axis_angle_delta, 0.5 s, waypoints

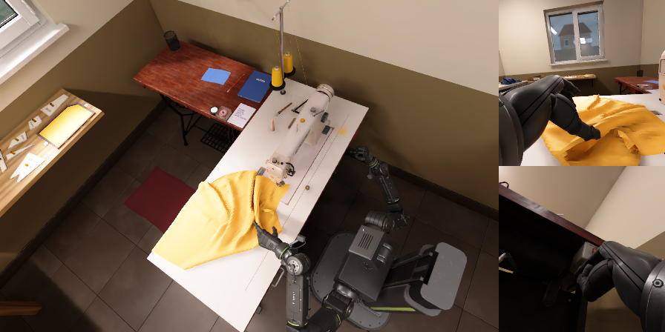R 337 -515 600, 98 20 -1, 5 -21 98, 0, tips 17 37 67, 15 39 104, 5 37 63, -9 33 56, -18 32 51. L 471 145 881, 61 -50 -62, -80 -36 -49, 48, tips 13 2 104, 13 -81 106, 5 -37 62, -8 -34 55, -18 -33 50. Base. Camera 255 342 1945, 35 -33 -88, -83 -55 -12

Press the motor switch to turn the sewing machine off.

right position: -2.0 -3.9 8.1; rotation: -0.33 -0.92 0.20 11.7; thumb: 0.0 0.1 0.0; index: 0.0 0.1 0.1; middle: 0.0 0.0 0.0; ring: 0.0 0.0 0.0; little: 0.0 0.0 0.0
left position: 0.0 0.0 0.0; gripper: 4.8; thumb: 0.0 0.0 0.0; index: 0.0 0.0 0.0; middle: 0.0 0.0 0.0; little: 0.0 0.0 0.0
